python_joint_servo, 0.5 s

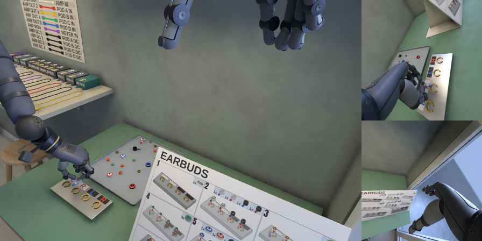R joints 120 34 -75 104 87 -103 69, 480 -100 582, 0 0 -100, 100 0 0, 96, tips 15 -12 123, 21 106 124, 4 106 125, -13 107 122, -28 104 102. L joints 45 90 -112 128 -25 -33 99, 277 343 53, 0 0 -100, -98 21 0, 4, tips 17 -33 106, 18 -60 108, 6 -43 69, -10 -41 61, -21 -40 55. Torso joints 781. Base. Camera 350 -301 618, 35 80 -49, 93 -37 6
right.servo_j([2.095, 0.585, -1.303, 1.814, 1.520, -1.789, 1.210])
right.gripper.move(0.096)
right.move_thumb(0.015, -0.012, 0.123)
right.move_index(0.021, 0.106, 0.124)
right.move_middle(0.004, 0.106, 0.125)
right.move_ring(-0.013, 0.107, 0.122)
right.move_little(-0.028, 0.104, 0.102)
left.servo_j([0.794, 1.573, -1.962, 2.239, -0.433, -0.580, 1.733])
left.gripper.move(0.004)
left.move_thumb(0.017, -0.033, 0.106)
left.move_index(0.018, -0.060, 0.108)
left.move_middle(0.006, -0.043, 0.069)
left.move_ring(-0.010, -0.041, 0.061)
left.move_little(-0.021, -0.040, 0.055)
torso.move(0.781)
base.move(0.000, 0.000, 0.000)

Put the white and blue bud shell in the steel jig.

right.servo_j([2.096, 0.585, -1.303, 1.814, 1.520, -1.790, 1.211])
left.servo_j([0.757, 1.662, -2.042, 2.162, -0.853, -0.425, 1.996])
left.gripper.move(0.003)
left.move_thumb(0.017, -0.033, 0.105)
left.move_index(0.018, -0.059, 0.106)
base.move(0.000, 0.000, -0.001)
